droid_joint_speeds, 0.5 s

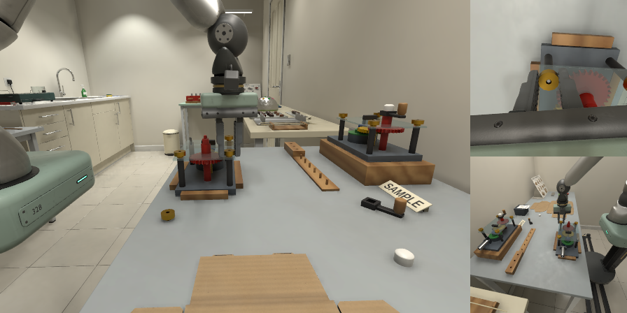R joints -48 29 -42 118 29 44 71, 468 98 896, -1 0 -100, -99 -12 1, 23. Torso joints 491. Base. Camera 451 -409 1029, 5 96 -28, 100 -6 -1

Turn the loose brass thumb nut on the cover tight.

[-0.23, 0.14, -0.32, -0.01, 0.26, 0.12, 1.24, 0.87, 0.000, 0.000, 0.000, 0.000]
